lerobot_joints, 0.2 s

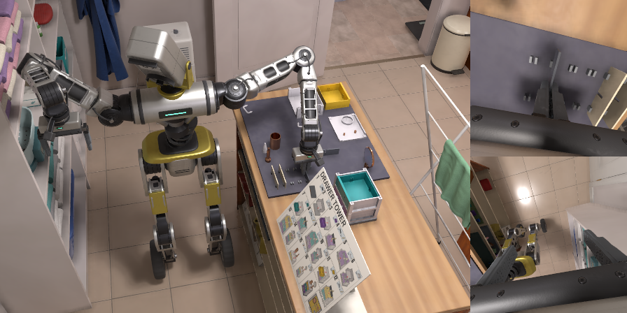R joints 2 136 25 94 -40 105 -159, 322 -336 457, 0 0 -100, 0 -100 0, 110. L joints 64 114 -96 123 82 -59 11, 199 476 38, 0 0 -100, 0 -100 0, 2. Torso joints 459. Base. Camera 1463 -46 1547, -67 13 -73, 19 98 -1
{"right_j1.pos": 1.6, "right_j2.pos": 136.5, "right_j3.pos": 24.6, "right_j4.pos": 93.5, "right_j5.pos": -39.7, "right_j6.pos": 105.4, "right_j7.pos": -159.2, "right_grip.pos": 100, "left_j1.pos": 63.7, "left_j2.pos": 114.4, "left_j3.pos": -96.1, "left_j4.pos": 123.3, "left_j5.pos": 82.2, "left_j6.pos": -59.1, "left_j7.pos": 10.6, "left_grip.pos": 2, "t1.pos": 459.2, "forward.pos": 0.0, "left.pos": 0.0, "turn_left.pos": 0.0}

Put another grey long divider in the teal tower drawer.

{"right_j1.pos": 1.5, "right_j2.pos": 136.5, "right_j3.pos": 24.6, "right_j4.pos": 93.5, "right_j5.pos": -39.7, "right_j6.pos": 105.4, "right_j7.pos": -159.2, "right_grip.pos": 100, "left_j1.pos": 63.7, "left_j2.pos": 114.4, "left_j3.pos": -96.1, "left_j4.pos": 123.3, "left_j5.pos": 82.2, "left_j6.pos": -59.1, "left_j7.pos": 10.6, "left_grip.pos": 0, "t1.pos": 459.2, "forward.pos": 0.0, "left.pos": 0.0, "turn_left.pos": 0.0}
